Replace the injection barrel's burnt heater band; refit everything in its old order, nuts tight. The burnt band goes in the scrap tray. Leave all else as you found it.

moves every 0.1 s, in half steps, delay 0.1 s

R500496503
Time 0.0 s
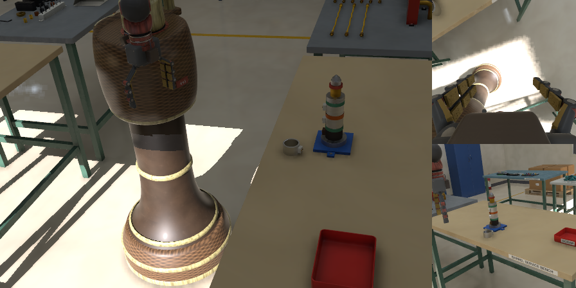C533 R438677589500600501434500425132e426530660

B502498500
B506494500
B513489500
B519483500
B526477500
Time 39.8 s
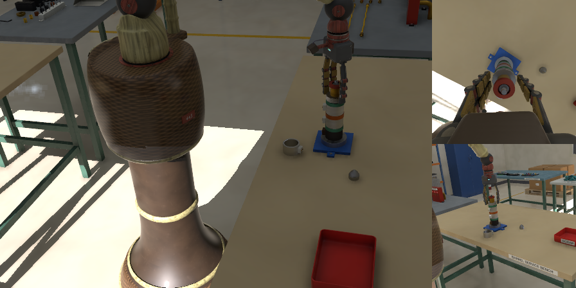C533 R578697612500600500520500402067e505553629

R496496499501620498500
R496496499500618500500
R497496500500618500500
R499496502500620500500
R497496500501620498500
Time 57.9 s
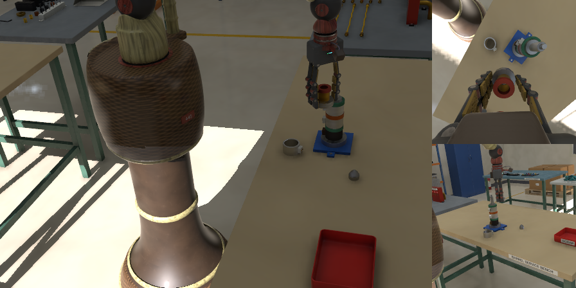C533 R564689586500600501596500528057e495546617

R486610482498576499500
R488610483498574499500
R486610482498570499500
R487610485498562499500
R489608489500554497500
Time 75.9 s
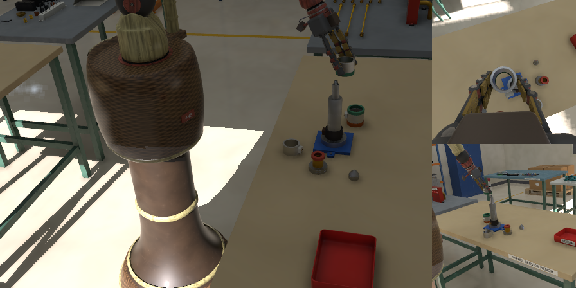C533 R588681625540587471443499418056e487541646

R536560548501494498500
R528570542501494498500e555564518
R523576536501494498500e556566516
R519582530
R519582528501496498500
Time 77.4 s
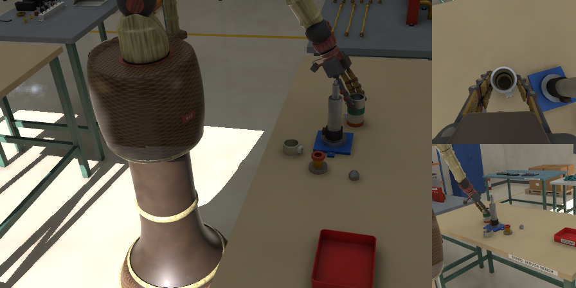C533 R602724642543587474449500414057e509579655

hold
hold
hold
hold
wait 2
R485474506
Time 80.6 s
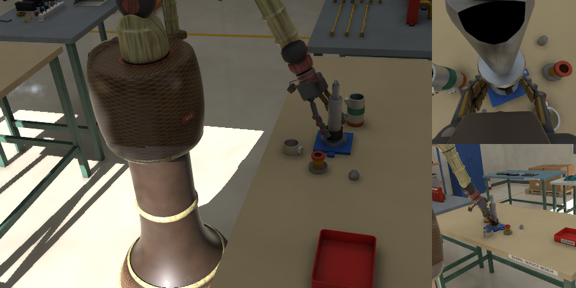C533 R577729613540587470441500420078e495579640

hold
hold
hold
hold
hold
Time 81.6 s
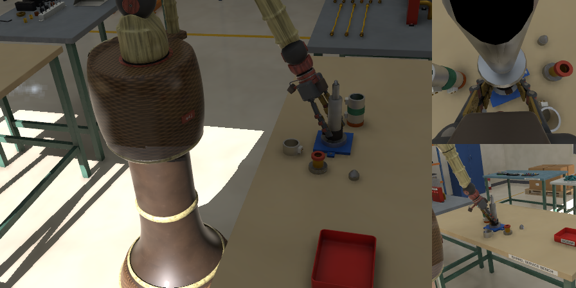C533 R577729613540587470441500419054e495579640

R498444499
R498418499
R496406499
R496400499
R497400500
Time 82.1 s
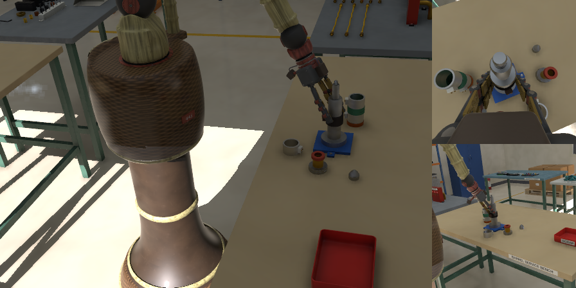C533 R577713613540587471441500419054e492567640

R497402500
R497404500
R497402500
R497404500
R497410500
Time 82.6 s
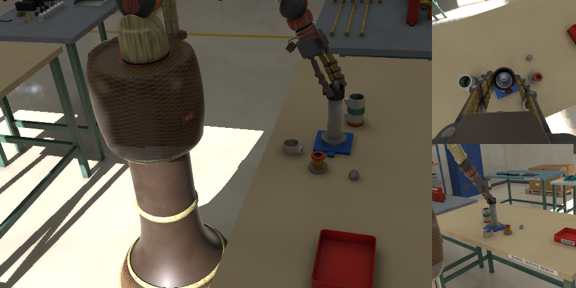C533 R577690613540587471441500419054e487547641

R497424500
R497444500
R497466500
R496482499
hold
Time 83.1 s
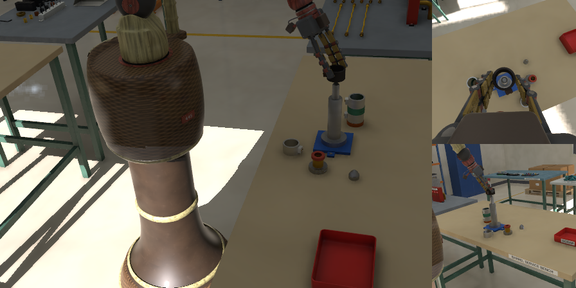C533 R577676613540587471441500419054e482534641

hold
R497496500
R497496500
R494500485500502500500
R491506457498508499500
R487512426500512500500
R485516402501516498500
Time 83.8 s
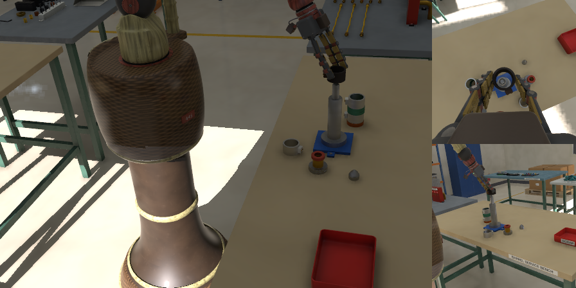C533 R576676609539587469439500421054e482535640

R482520390501520498500
R481522386498520499500
R481520386497520500500
R482518387497520500500
R481520388498522499500
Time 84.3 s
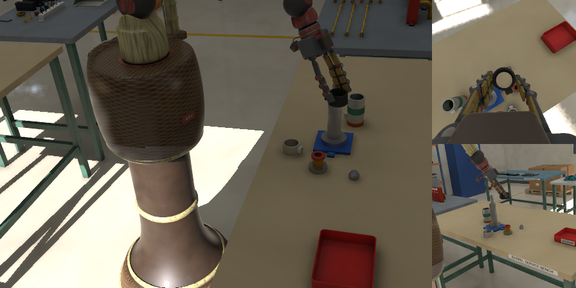C533 R573682582534587464427500431054e486540628

R482518387498520499500
R481520386498520499500
R482522387498518499500
R481526388498516499500
R482528390498512499500
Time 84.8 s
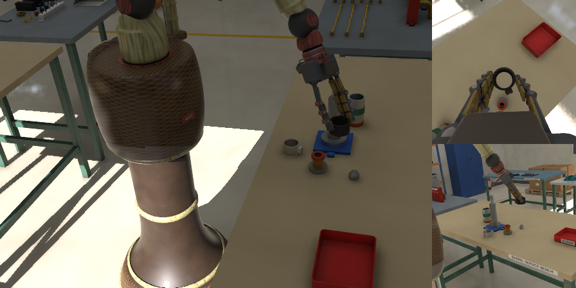C533 R569689554527587459417500445054e490547614

R482532390497510500500
R484536391
R486538392498504499500
R484540394498504499500
R482542394
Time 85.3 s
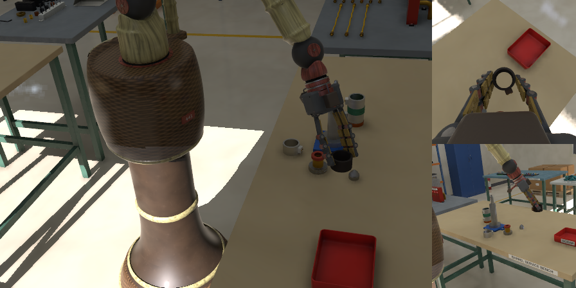C533 R565699526524587457413500451054e493558597

R483542395498502499500
R484540394
R484540394498502499500
R483544395
R485546396
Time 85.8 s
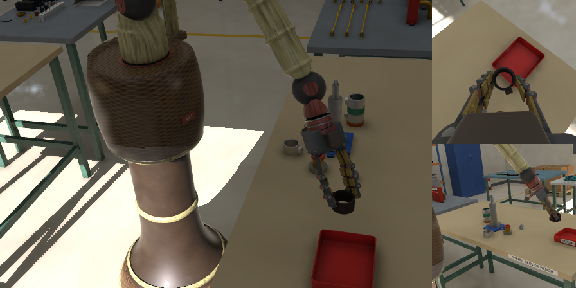C533 R562711499523587457412500453054e495571579

R486556405498502499500
R489570417
R493578441
R496572466
R499552489
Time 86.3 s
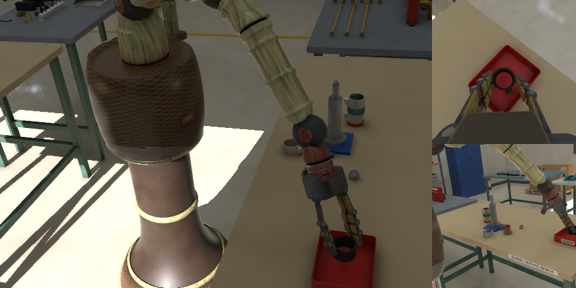C533 R558728476522587457411500454054e495592565

R499530502
R501512506497500500516
hold
hold
hold
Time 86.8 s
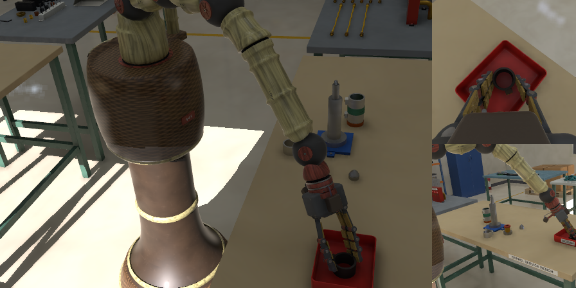C533 R558736474523587455411500454054e495601563

hold
hold
hold
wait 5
R501496506
hold
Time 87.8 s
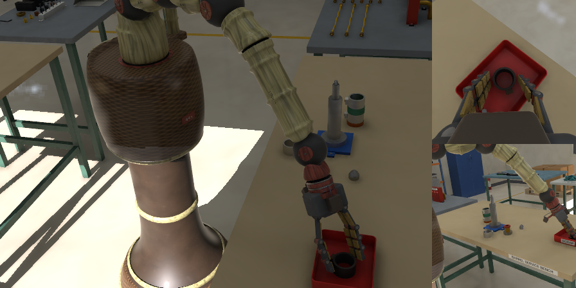C533 R558736474523587456411500454070e495601563

hold
hold
R490472515500502500500
R485444526500506500508
R484414530498516499500
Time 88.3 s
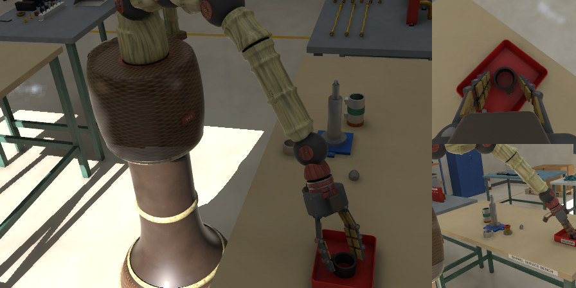C533 R558735475522587456411500455070e495599564

R483410535500526500500
R486422550500528500500
R486444570502520501500
R481470595502506501500
R479484608499494502500
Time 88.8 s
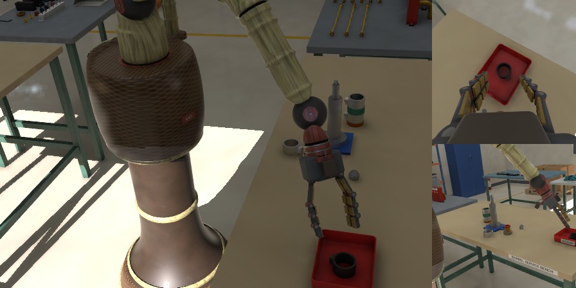C533 R555717486515587452404501471078e494581574

R475496620500488500500
R477496620500486500500
R477498620502484501500
R479500618502482501500
R479500618502482501500
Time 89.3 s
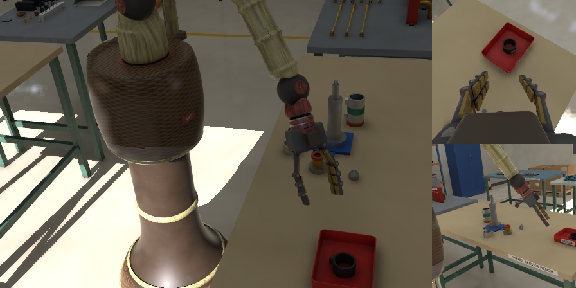C533 R550715514519586453408500462078e489572591

R479500618502484501500
R479498618502484501500
R479498618503482500500
R477498617501482498500e469490562
R477500617500482500500
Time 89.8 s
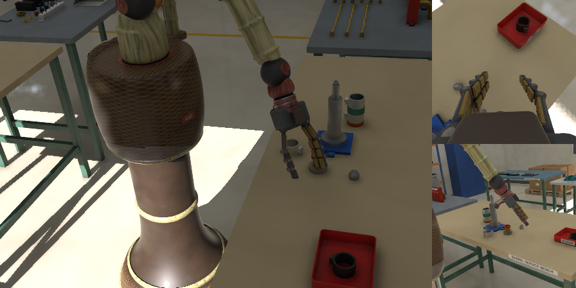C533 R546715544526586457414500448078e478569610

R477500617502484501500
R480498616502484501500e474486553
R477498617503482500500e479484550
R478498615503482500500e483484548
R478498615502482501500
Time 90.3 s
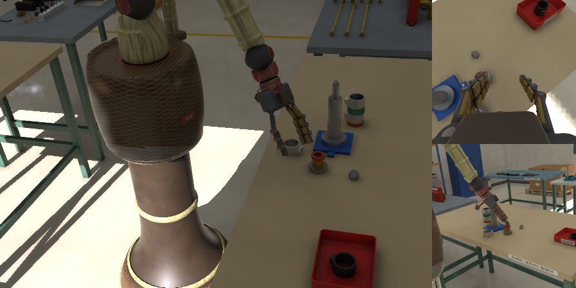C533 R541715573532586461423500436078e469566626

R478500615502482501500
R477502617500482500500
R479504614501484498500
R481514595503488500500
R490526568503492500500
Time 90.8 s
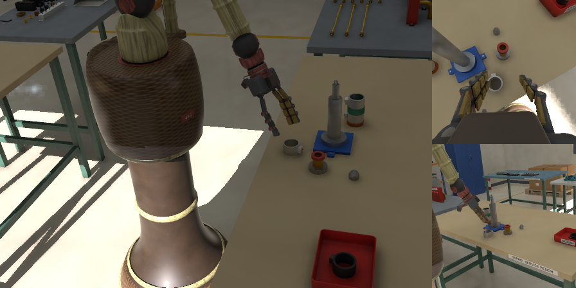C533 R535716602537586465433499426078e462564639

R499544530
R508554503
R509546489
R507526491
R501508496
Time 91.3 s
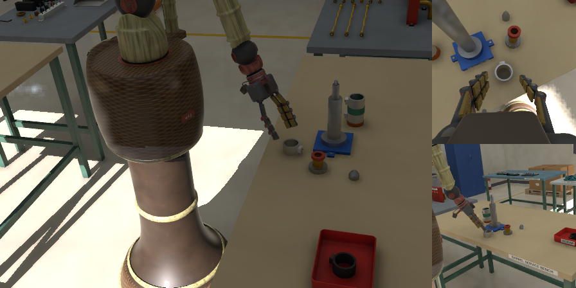C533 R536727610538587468435500424078e471570640

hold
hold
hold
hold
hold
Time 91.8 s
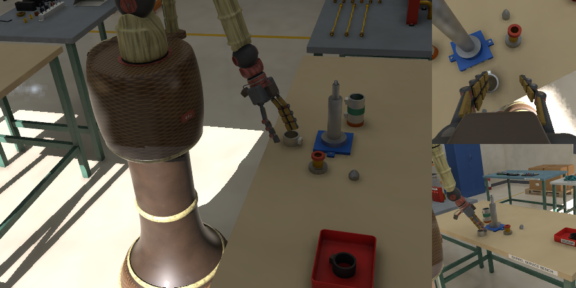C533 R536728610538586468436500423078e472571639

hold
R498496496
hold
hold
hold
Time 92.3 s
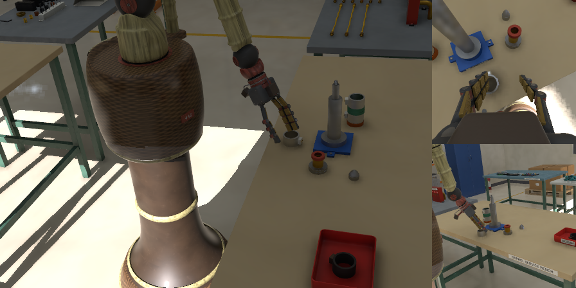C533 R537728609538587468436500423078e472571639

R502502520
R508506539
R512512553
R515514552500498500500
R515522532
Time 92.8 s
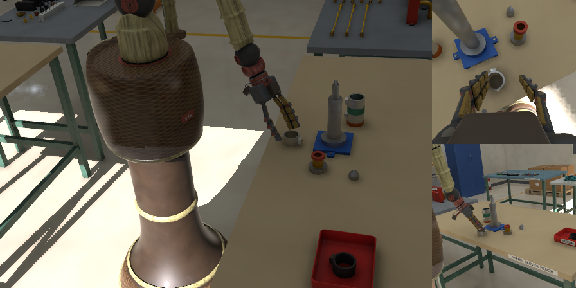C533 R538730615538586468435500424078e475572642

R515526510
R508526493
R506516492
R501506496
hold
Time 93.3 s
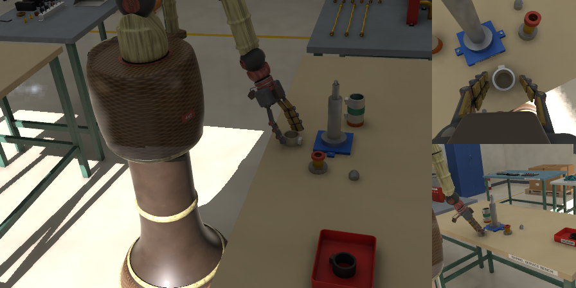C533 R542736619538587468436500423078e479578644

hold
R497496500500500500465
hold
hold
hold
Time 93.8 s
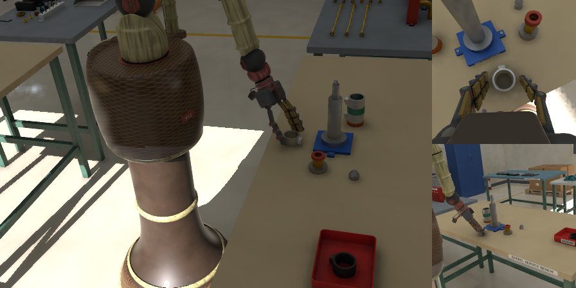C533 R542737619538587468436500423078e479578644

hold
hold
hold
hold
hold
hold
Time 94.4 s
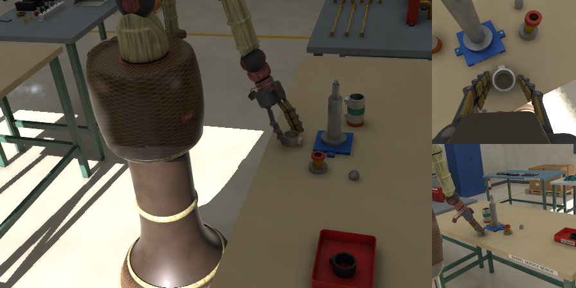C533 R542737619538587468436500423066e479578644

hold
hold
hold
hold
R497492500
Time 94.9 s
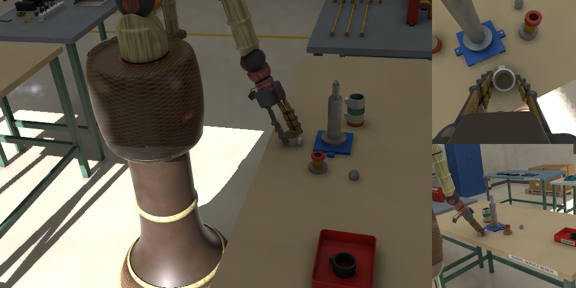C533 R542737619538587468436500423055e479578644

R498468499
R504438498
R511406496
R517390495500498500500
R524382496
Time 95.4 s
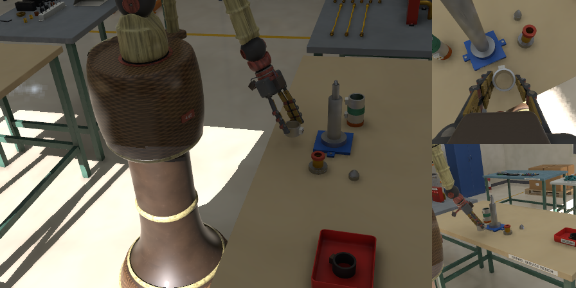C533 R544724618539587468436500423054e477570644

R529382495500498500500
R532382495
R533384493500498500500
R536386493
R543388491500498500500
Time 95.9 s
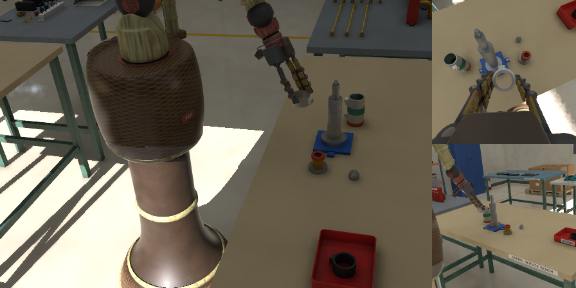C533 R552695617539587470438501421054e473546643

R560400489500496500500
R577418486
R586446484497498500500
R584468484498498499500
R561484490
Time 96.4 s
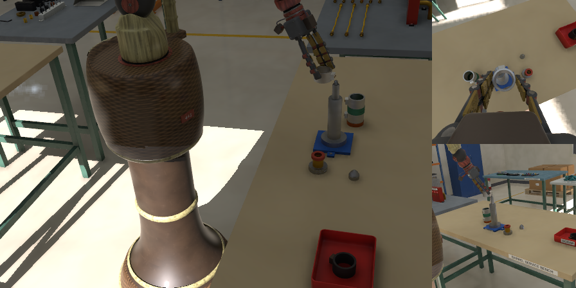C533 R569676614539587470440499420054e480530642

R535486494500498497500
R510490497
hold
hold
hold
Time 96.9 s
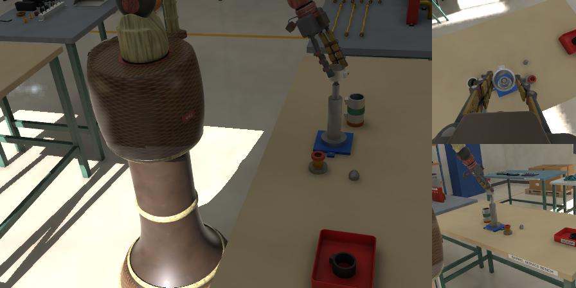C533 R577675613540587470441500419054e485531641

hold
hold
hold
hold
hold
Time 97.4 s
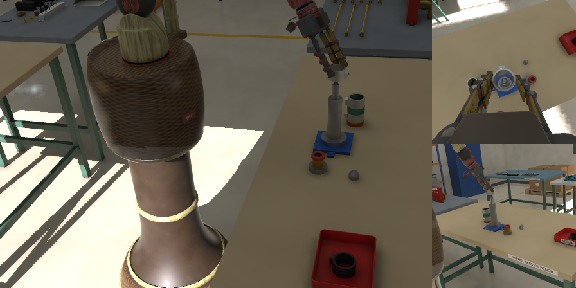C533 R577675613540587470441500419054e485531641

R494496501
hold
hold
hold
R498520499
R498544499
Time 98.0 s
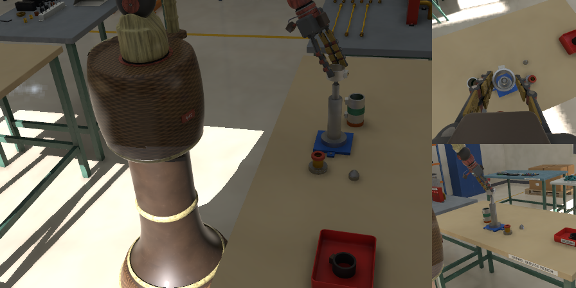C533 R577675613540587470441500419054e485531641

R498558499
R500552497
R498548499
R496546499
R494546501
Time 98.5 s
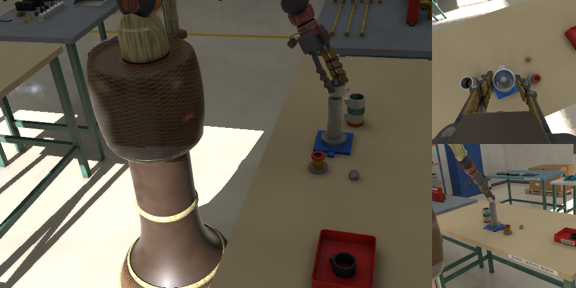C533 R577690612540587470441500420054e490541640

R494548501
R497558500
R497570500
R496578499
R496576499e531572496
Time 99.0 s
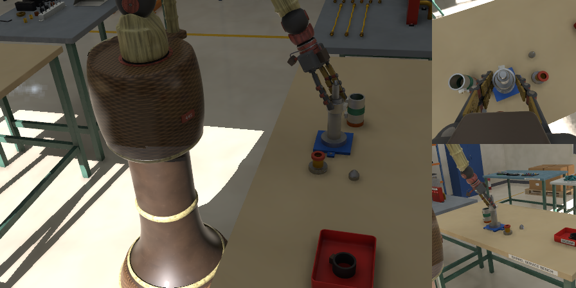C533 R577706612540587470441500420054e494554640

R497576500
R497576500
R496566502
R494554501
R494536501
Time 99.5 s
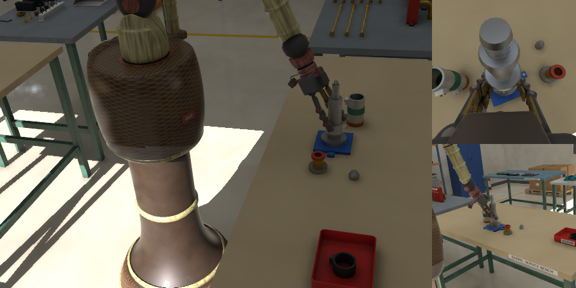C533 R577725612540587470441500419054e499571639

R496522499500500500524
R497506500
hold
hold
hold
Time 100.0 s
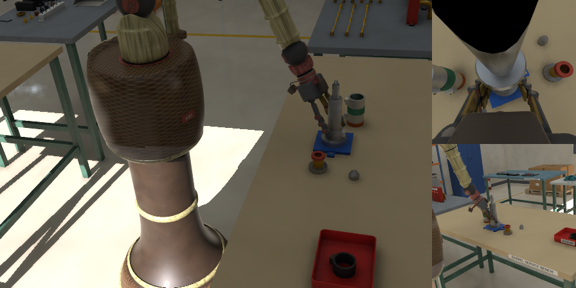C533 R577730612540587470441500420063e499577639

hold
hold
hold
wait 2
R479490514
R461480530
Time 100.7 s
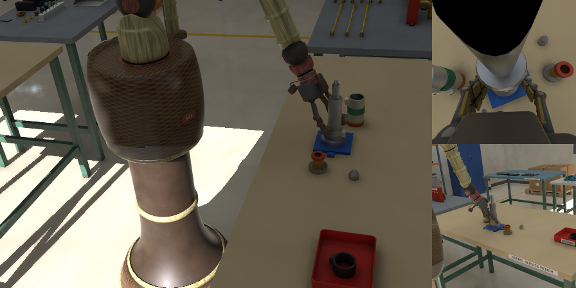C533 R577730612540587470441500419078e500577639

R448464553
R453452570501498498500
R484446579500496500500
R519446576500494500500
R554448570500494500500
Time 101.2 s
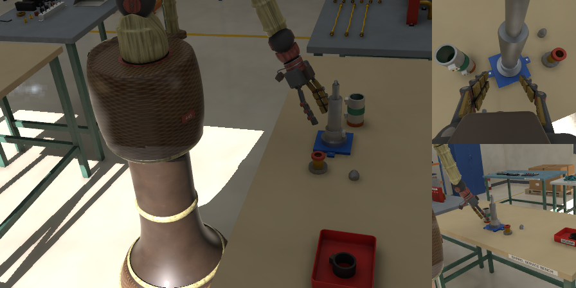C533 R568721626541586471442500419078e491568647

R569452562502494501500
R577452558502492501500
R574456555500492500500
R567470545500494500500
R557486532500496500500
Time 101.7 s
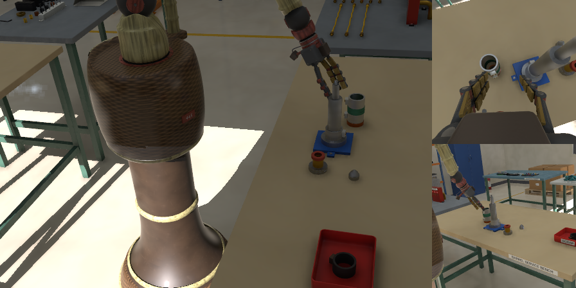C533 R586710642542587473447500415078e500560655

R537502514
R520508503501498498500
hold
R498498499
hold
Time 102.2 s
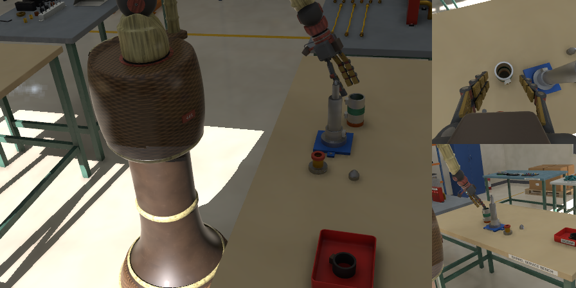C533 R595710646542587474449500414078e506562657

hold
hold
R505512494
R511528489e532532498
R517542485e541544494
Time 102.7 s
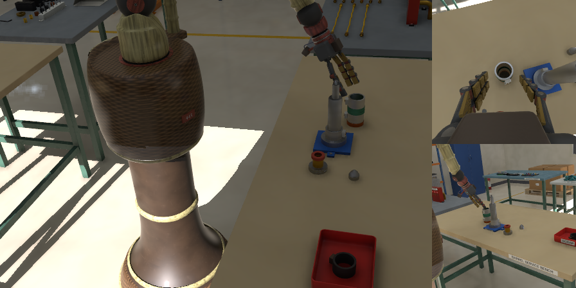C533 R595711646543587474449500414078e507563657

R520542488e538546494
R517540488e533546493
R513532490e527540495
R509520492
R504512495
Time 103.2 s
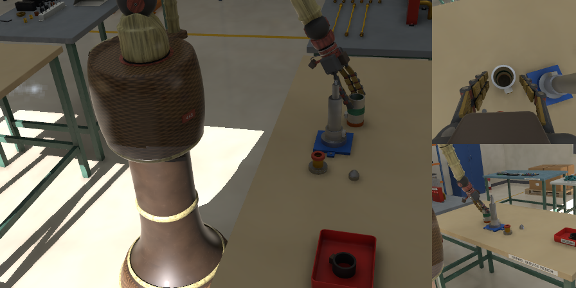C533 R601722643542587474449500414078e514572656

R501502498
hold
hold
R496496499500500500468
hold
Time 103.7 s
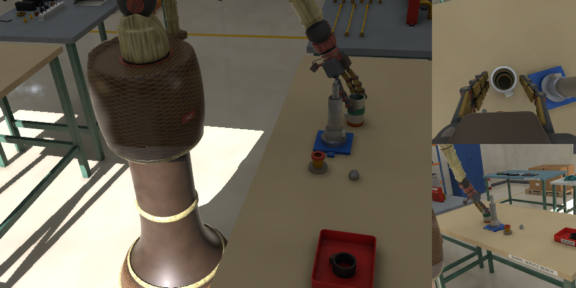C533 R602724642543587474449500414078e515575655

hold
hold
hold
hold
hold
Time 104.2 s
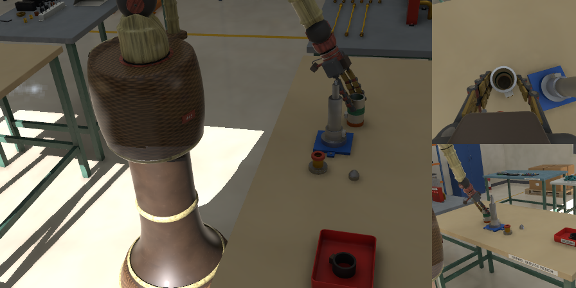C533 R602724642542587474449500414057e515575655

hold
hold
hold
R497492500
R496474499
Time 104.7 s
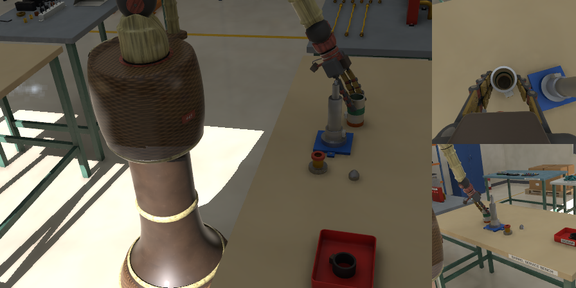C533 R602724642542587474449500414056e515575655

R494448495
R487420487
R480406480500504500500
R475400473
R472400471500504500500
